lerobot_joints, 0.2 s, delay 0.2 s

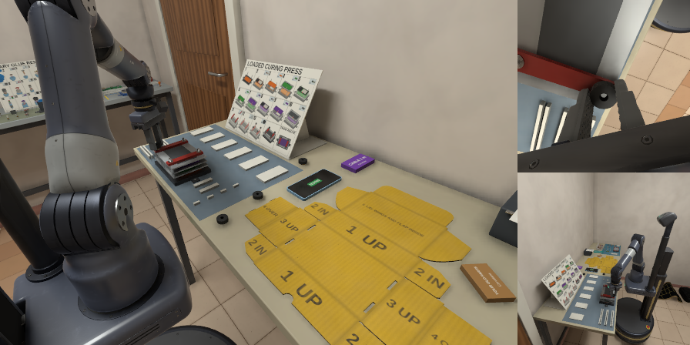R joints -60 33 83 0 64 113, 289 404 86, 0 0 -100, -79 -61 0, 27. Torso joints 456. Base. Camera 94 -477 445, 48 71 -51, 80 -59 -7
{"j1.pos": -60.4, "j2.pos": 32.8, "j3.pos": 82.9, "j4.pos": 0.1, "j5.pos": 64.0, "j6.pos": 113.0, "grip.pos": 24, "t1.pos": 455.5, "forward.pos": 0.0, "left.pos": 0.0, "turn_left.pos": 0.0}

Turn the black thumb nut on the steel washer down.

{"j1.pos": -60.4, "j2.pos": 32.9, "j3.pos": 82.9, "j4.pos": -0.1, "j5.pos": 64.0, "j6.pos": 160.0, "grip.pos": 19, "t1.pos": 455.5, "forward.pos": 0.0, "left.pos": 0.0, "turn_left.pos": 0.0}
